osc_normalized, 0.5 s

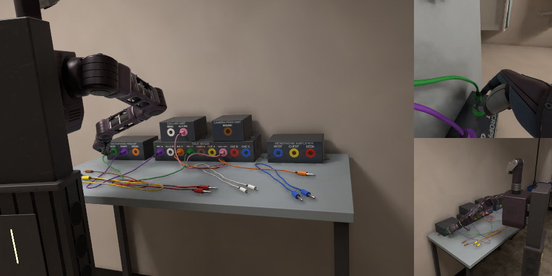R 586 67 45, 73 -19 -65, 25 97 0, 4, tips 13 26 104, 13 48 105, 6 38 53, -8 36 47, -18 35 43. Base. Camera -843 -547 363, 97 12 -19, 10 -99 -8

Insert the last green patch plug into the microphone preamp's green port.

[0.009, -0.002, 0.001, -0.005, -0.008, 0.004, 1.00, 0.003, 0.053, -0.021, 0.017, -0.058, -0.031, 0.000, 0.000, 0.000, 0.000, 0.000, 0.000, 0.000, 0.000, 0.000, 0.000, 0.000, 0.000]
